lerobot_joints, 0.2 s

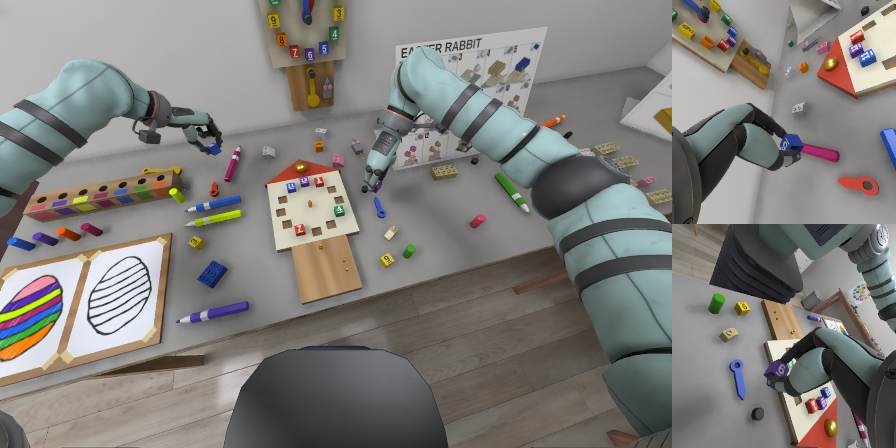R joints 84 39 -53 72 153 -123 -47, 532 -88 846, 1 0 -100, -78 63 -1, 8, tips 13 24 104, 13 53 105, 5 37 53. L joints 68 69 -44 82 111 -69 0, 640 303 854, 1 0 -100, -75 66 0, 8, tips 13 -27 104, 13 -56 105, 5 -38 52. Torso joints 145. Base. Head 0 45. Camera 208 2 1235, 50 0 -87, 0 -100 0
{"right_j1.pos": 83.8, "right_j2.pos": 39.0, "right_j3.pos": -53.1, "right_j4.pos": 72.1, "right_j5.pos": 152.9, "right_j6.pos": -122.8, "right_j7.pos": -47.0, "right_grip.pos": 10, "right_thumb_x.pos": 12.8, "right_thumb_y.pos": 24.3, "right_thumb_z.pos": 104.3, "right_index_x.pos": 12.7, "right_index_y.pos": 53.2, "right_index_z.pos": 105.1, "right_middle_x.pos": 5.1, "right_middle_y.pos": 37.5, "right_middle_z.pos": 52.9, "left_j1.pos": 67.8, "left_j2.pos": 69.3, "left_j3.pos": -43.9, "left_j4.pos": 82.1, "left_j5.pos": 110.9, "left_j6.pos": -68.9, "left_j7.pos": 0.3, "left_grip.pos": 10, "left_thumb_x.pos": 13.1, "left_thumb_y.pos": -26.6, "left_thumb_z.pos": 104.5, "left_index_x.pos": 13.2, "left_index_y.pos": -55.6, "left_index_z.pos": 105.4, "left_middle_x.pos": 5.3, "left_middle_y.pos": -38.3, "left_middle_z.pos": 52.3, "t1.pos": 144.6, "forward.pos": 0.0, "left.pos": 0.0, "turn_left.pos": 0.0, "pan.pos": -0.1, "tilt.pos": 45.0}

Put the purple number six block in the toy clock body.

{"right_j1.pos": 81.0, "right_j2.pos": 44.5, "right_j3.pos": -52.3, "right_j4.pos": 78.7, "right_j5.pos": 154.2, "right_j6.pos": -122.4, "right_j7.pos": -46.5, "right_grip.pos": 0, "right_thumb_x.pos": 13.7, "right_thumb_y.pos": 34.7, "right_thumb_z.pos": 101.4, "right_index_x.pos": 13.8, "right_index_y.pos": 42.9, "right_index_z.pos": 102.1, "right_middle_x.pos": 5.0, "right_middle_y.pos": 37.0, "right_middle_z.pos": 53.6, "left_j1.pos": 68.4, "left_j2.pos": 70.0, "left_j3.pos": -45.1, "left_j4.pos": 90.6, "left_j5.pos": 108.1, "left_j6.pos": -69.2, "left_j7.pos": 5.4, "left_grip.pos": 0, "left_thumb_x.pos": 13.8, "left_thumb_y.pos": -35.8, "left_thumb_z.pos": 101.6, "left_index_x.pos": 14.2, "left_index_y.pos": -45.9, "left_index_z.pos": 102.6, "left_middle_x.pos": 5.3, "left_middle_y.pos": -37.8, "left_middle_z.pos": 52.7, "t1.pos": 144.6, "forward.pos": 0.1, "left.pos": -0.1, "turn_left.pos": 0.0, "pan.pos": -0.2, "tilt.pos": 45.1}
